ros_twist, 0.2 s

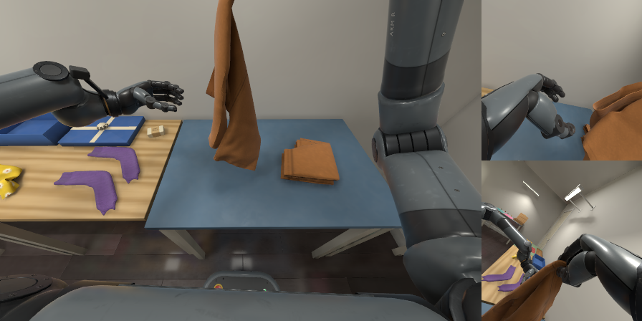R 501 28 1283, 8 61 -79, 11 78 61, 0, tips 17 44 121, 24 56 125, 6 54 124, -13 49 121. L 550 206 1058, 4 -95 -31, -100 -4 0, 60, tips 17 -9 123, 27 -85 125, 6 -85 124, -16 -85 121. Base. Head 2 50. Camera 127 3 1300, 64 2 -77, 3 -100 0

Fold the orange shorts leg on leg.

right_twist: {linear: {x: 0.000, y: 0.000, z: 0.000}, angular: {x: 0.00, y: 0.00, z: 0.00}}
right_gripper: {position: 0.000}
right_thumb: {thumb_x: 0.000, thumb_y: 0.000, thumb_z: 0.000}
right_index: {index_x: 0.000, index_y: 0.000, index_z: 0.000}
right_middle: {middle_x: 0.000, middle_y: 0.000, middle_z: 0.000}
right_ring: {ring_x: 0.000, ring_y: 0.000, ring_z: 0.000}
left_twist: {linear: {x: 0.000, y: 0.000, z: 0.000}, angular: {x: 0.00, y: 0.00, z: 0.00}}
left_gripper: {position: 0.060}
left_thumb: {thumb_x: 0.000, thumb_y: 0.000, thumb_z: 0.000}
left_index: {index_x: 0.000, index_y: 0.000, index_z: 0.000}
left_middle: {middle_x: 0.000, middle_y: 0.000, middle_z: 0.000}
left_ring: {ring_x: 0.000, ring_y: 0.000, ring_z: 0.000}
cmd_vel: {linear: {x: 0.000, y: 0.000}, angular: {z: 0.00}}
head: {pan: 0.00, tilt: 0.00}
